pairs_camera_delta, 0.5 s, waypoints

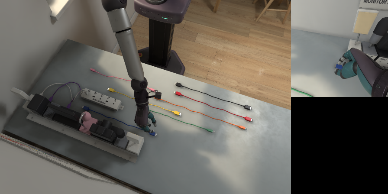R 39 151 995, 50 56 66, -42 82 -38, 7, tips 15 31 125, 15 62 126, 6 44 74, -10 40 66, -22 39 59. Base. Camera 1797, -1 -43 -90

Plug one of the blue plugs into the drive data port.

position x=-7 y=+31 z=+30 rotation rx=+0.0 ry=+0.1 rz=+0.1 grip=+9 thumb thumb_x=+0 thumb_y=-6 thumb_z=+0 index index_x=+0 index_y=+6 index_z=+0 middle middle_x=+0 middle_y=+0 middle_z=+0 ring ring_x=+0 ring_y=+0 ring_z=+0 little little_x=+0 little_y=+0 little_z=+0 | base forward=+0 left=+0 turn_left=+0.0
